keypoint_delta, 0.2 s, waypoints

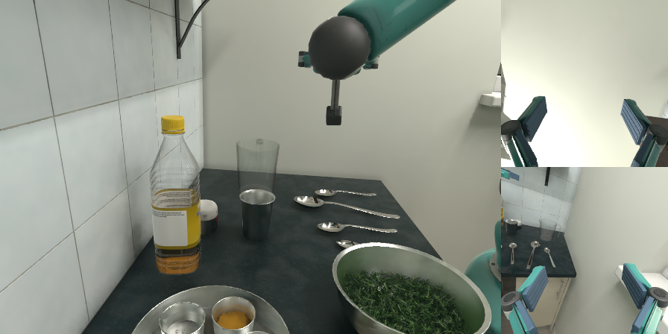R 752 40 754, -90 7 43, 38 -37 85, 96. L 165 5 631, 26 7 96, -97 2 25, 96. Camera 1213, 1 33 94, 100 -3 0

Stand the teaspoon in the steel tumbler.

L500500500505500499495500501
